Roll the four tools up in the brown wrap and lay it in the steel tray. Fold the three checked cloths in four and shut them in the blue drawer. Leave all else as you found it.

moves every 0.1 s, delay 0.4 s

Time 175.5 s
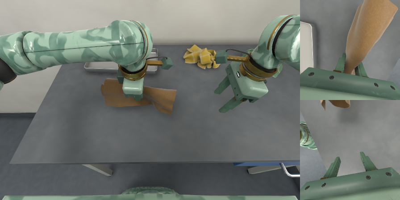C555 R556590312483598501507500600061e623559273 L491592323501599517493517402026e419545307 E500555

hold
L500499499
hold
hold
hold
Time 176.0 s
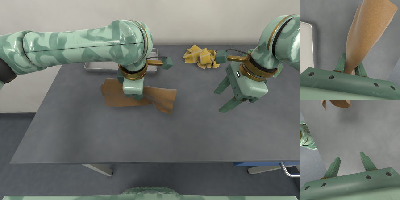C555 R556590312483598501507500600061e623558273 L491592323501599517493517402026e419545307 E500555

B501500500
B502500500
B504500501
B506500501
B507500501
B508500502
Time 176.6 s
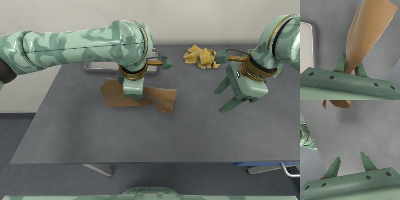C555 R556590312483598501507500600061e623559273 L491592323501599517493517402026e419545307 E500555

B509499502
B510499502
B510500502
B511500502
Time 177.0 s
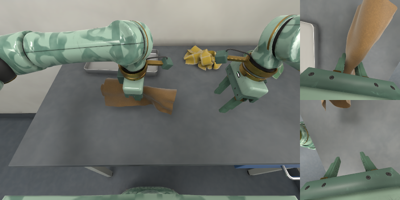C555 R556590312483598501507500600061e623559273 L491592323501599517493517402026e419545307 E500555

B511500502
B511500502
B510500501
B509499501
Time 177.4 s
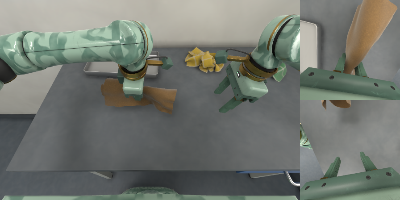C555 R556590312483598501507500600061e623559273 L491592323501599517493517402026e419545307 E500555

B508499502
B507500502
B505500501
B504500500
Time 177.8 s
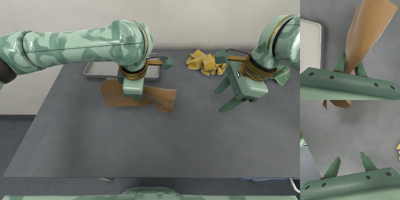C555 R556590312483598501507500600061e623558273 L491592323501599517493517402026e419545307 E500555

hold
hold
B502500501
B505500501
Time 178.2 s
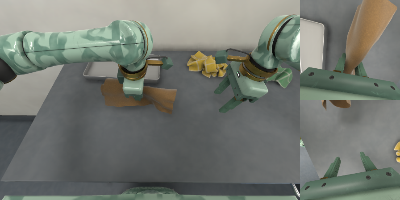C555 R556590312483598501507500600061e623558273 L491592323501599517493517402026e419545307 E500555

B507500501
B508500501
B509499502
B509499502
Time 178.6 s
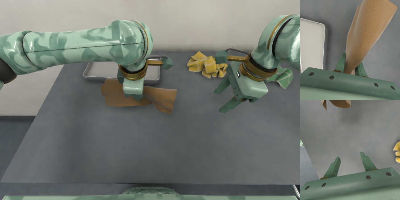C555 R556590312483598501507500600061e623559273 L491592323501599517493517402026e419545307 E500555

B509500502
B508500501
B506500501
hold
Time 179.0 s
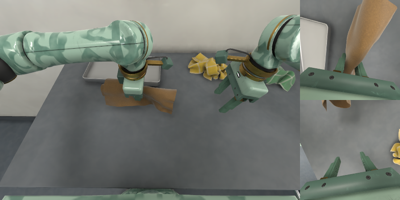C555 R556590312483598501507500600061e623559273 L491592323501599517493517402026e419545307 E500555

hold
hold
hold
hold
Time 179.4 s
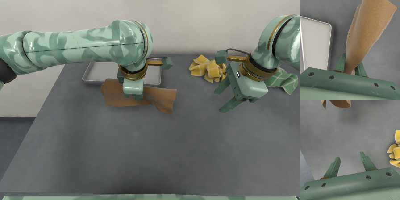C555 R556590312483598501507500600061e623558273 L491592323501599517493517402026e419545307 E500555

hold
hold
hold
hold
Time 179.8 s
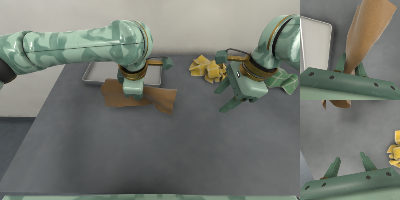C555 R556590312483598501507500600061e623558273 L491592323501599517493517402026e419545307 E500555

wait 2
L494495511
L488492524
L484490532501499500500
L483490533
L484490534
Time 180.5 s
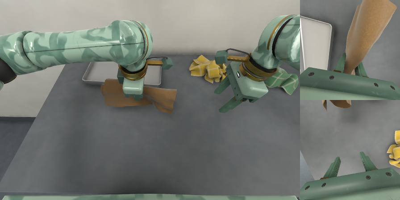C555 R556590312483598501507500600061e623559273 L491592323501599517493517402026e419545307 E500555

L484491534501499500500
L485493535502499500500
L485495536e502506500
L487497536502499500500
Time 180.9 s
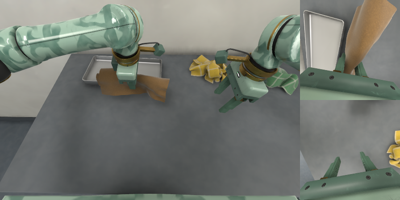C555 R556590312483598501507500600061e623559273 L485589334501598517494517402026e416544306 E500555

L488498536
L490500537
L490501537502499500500
L492504535
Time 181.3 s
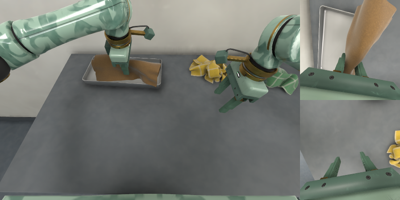C555 R556590312483598501507500600061e623559273 L479586349501598518495518402026e416545306 E500555

L495505531
L497506526502500500500
L498504522
L499502513
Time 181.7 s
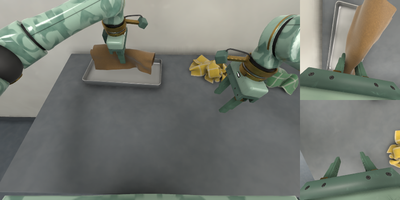C555 R556590312483599501507500600061e623558273 L474587365500598519496519402026e421546307 E500555

hold
hold
hold
hold
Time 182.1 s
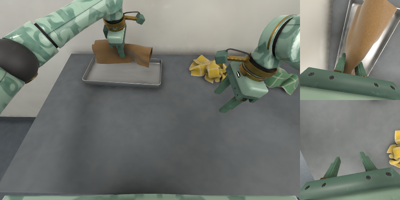C555 R556590312483599501507500600061e623558273 L472590376501598520497520402026e428547308 E500555

hold
hold
hold
L500500501
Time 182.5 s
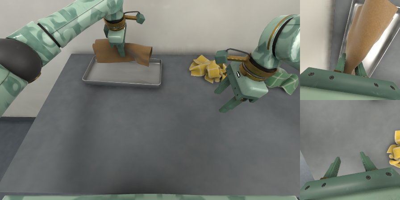C555 R556590312483598501507500600061e623558273 L472590377501598521497521402026e429547309 E500555

L500508507502500500500
L500517512505500500500
L500522510506500499500
L500522505507500499500
L500519498508500499500
L501515492508500500500
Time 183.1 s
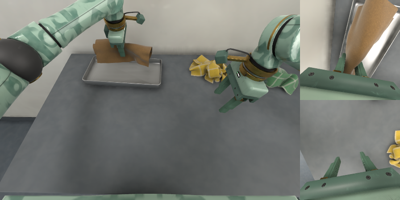C555 R556590312483598501507500600061e623558273 L472591379500598521497521402026e430547309 E500555

L500512489507500500492
L500511487507500499500
L500509486507500499500
L500508485507500499500
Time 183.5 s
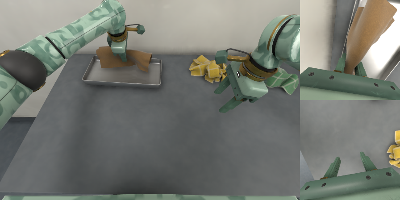C555 R556590312483598501507500600061e623558273 L472601381501595531497531405025e428554307 E500555

L500506484506500500500
L500506484505500500500
L500505485504500500500
L500503487504500500500
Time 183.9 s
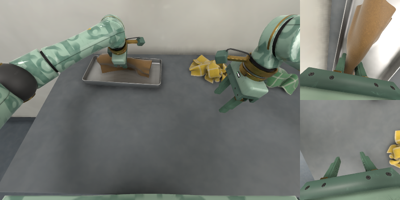C555 R556590312483598501507500600061e623558273 L472606377501591541497541409025e420559304 E500555

L500501490
L500500492
hold
hold
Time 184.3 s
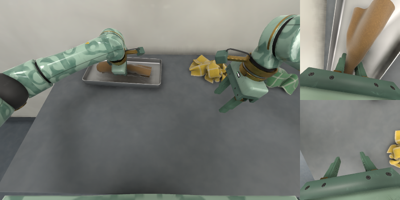C555 R556590312483598501507500600061e623558273 L472608371501588548498548412025e414563300 E500555

hold
L500499499
hold
L500499500500500500510
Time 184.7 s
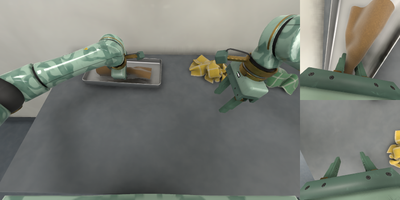C555 R556590312483598501507500600061e623558273 L472609368501587550498550413025e412564299 E500555

L500498502500500500508
L500497503500500500519
L500496504
L500495502500500500521
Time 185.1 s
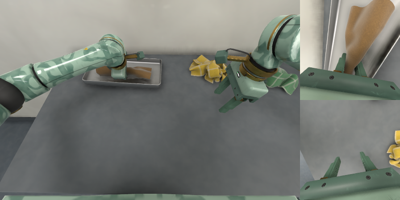C555 R556590312483598501507500600061e623558273 L472609368501587550498550413025e412564299 E500555

L500493499
L500489495
L500483491
L499477485
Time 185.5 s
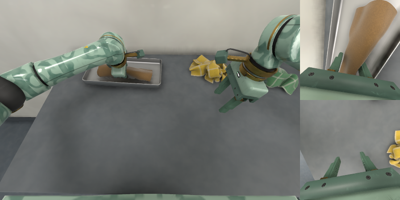C555 R556590312483598501507500600061e623558273 L472608369501587550498550413046e412563300 E500555

L499470479
L497469472498500499500
L495473463494500499500
L493480456489500498503
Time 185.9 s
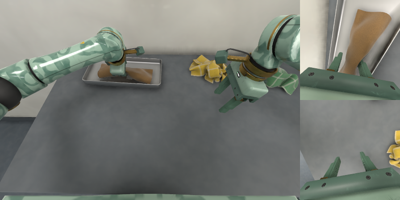C555 R556590312483598501507500600061e623558273 L472603367501587550498550413046e411562300 E500555

L493483453484501497500
L493486451482501496500
L493489450481500496500
L492491449481500496500
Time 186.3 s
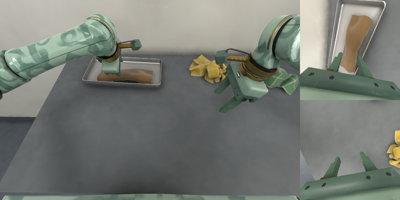C555 R556590312483598501507500600061e623559273 L470591354503589546498546411046e405556299 E500555

L493493450481501496500
L494495454483501496500
L495497460485500497500
L497498472489500498500
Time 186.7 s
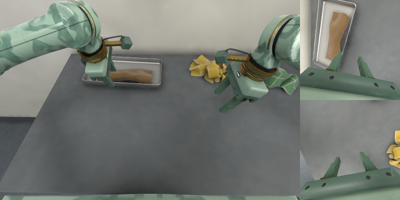C555 R556590312483598501507500600061e623559273 L467585334508597524499524403049e397548297 E500555

L499499486
hold
L500500499
hold
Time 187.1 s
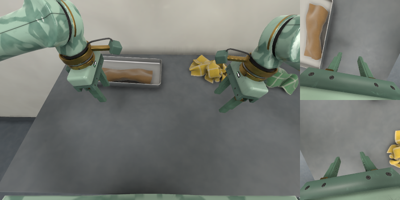C555 R556590312483598501507500600061e623559273 L465584317513599503499503400049e391543293 E500555

B500498500
B500491500
B500480500
B500470499
B500461499
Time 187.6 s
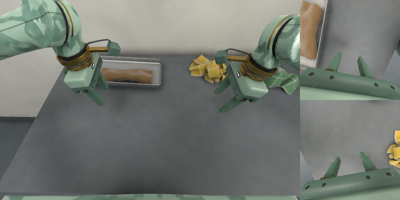C555 R556590312483598501507500600061e623558273 L465584315514599500499500400049e390543292 E500555

B500454499
B499448499
B499444498
B499441498
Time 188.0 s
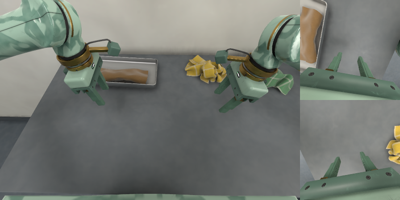C555 R556590312483599501507500600061e623558273 L465584315514599500499500400049e390543292 E500555

B500442498
B500445499
B500450499
B499456499
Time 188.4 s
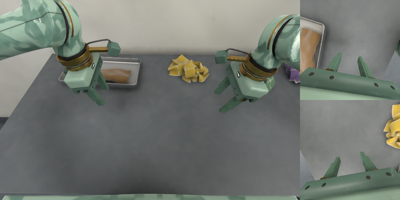C555 R556590312483599501507500600061e623558273 L465584315514599500499500400049e390543292 E500555

B499464499
B500474499
B500484499
hold
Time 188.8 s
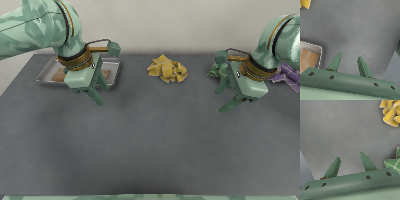C555 R556590312483598501507500600061e623558273 L465584315514599500499500400049e390543292 E500555

hold
hold
hold
hold
